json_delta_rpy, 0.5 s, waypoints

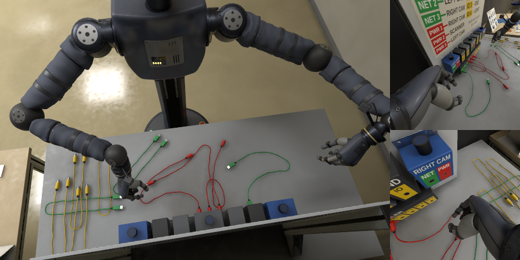R 509 -162 122, 13 59 -79, 57 -70 -43, 7, tips 16 31 123, 16 63 124, 6 43 74, -10 40 66, -21 39 59. L 501 491 296, -29 -37 -88, -79 62 0, 15, tips 15 -25 124, 15 -68 125, 7 -43 74, -10 -40 66, -22 -39 60. Base. Camera 709 6 1108, -40 7 -91, 15 99 1

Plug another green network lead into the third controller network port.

{"right": {"position": {"x": -2.9, "y": -75.2, "z": -4.2}, "rotation": {"roll": -4.3, "pitch": -10.9, "yaw": 18.0}, "grip": 0.14, "thumb": {"thumb_x": -0.3, "thumb_y": -4.2, "thumb_z": 0.6}, "index": {"index_x": -0.7, "index_y": 4.5, "index_z": 0.9}, "middle": {"middle_x": -0.1, "middle_y": -0.2, "middle_z": -0.3}, "ring": {"ring_x": 0.2, "ring_y": 0.1, "ring_z": -0.1}, "little": {"little_x": 0.1, "little_y": 0.0, "little_z": 0.8}}, "left": {"position": {"x": -0.1, "y": 0.1, "z": 0.0}, "thumb": {"thumb_x": -0.1, "thumb_y": 0.8, "thumb_z": -0.1}, "index": {"index_x": -0.1, "index_y": 0.3, "index_z": 0.0}, "middle": {"middle_x": 0.0, "middle_y": -0.1, "middle_z": 0.2}, "ring": {"ring_x": 0.0, "ring_y": -0.1, "ring_z": 0.2}, "little": {"little_x": 0.3, "little_y": 0.2, "little_z": 0.0}}}
